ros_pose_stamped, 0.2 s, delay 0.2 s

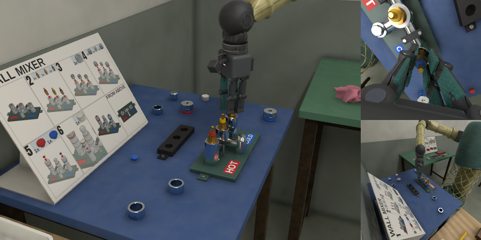R 776 23 956, 0 0 -100, 85 -53 0, 19. Camera 335 876 1390, 52 -73 -45, -82 -58 -1
pose: {position: {x: 0.7760, y: 0.0231, z: 0.9557}, orientation: {x: 0.876, y: 0.483, z: 0.000, w: 0.002}}
gripper: {position: 0.0192}

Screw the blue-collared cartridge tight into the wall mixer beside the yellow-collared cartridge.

pose: {position: {x: 0.7762, y: 0.0234, z: 0.9473}, orientation: {x: 0.876, y: 0.483, z: 0.000, w: 0.003}}
gripper: {position: 0.0004}
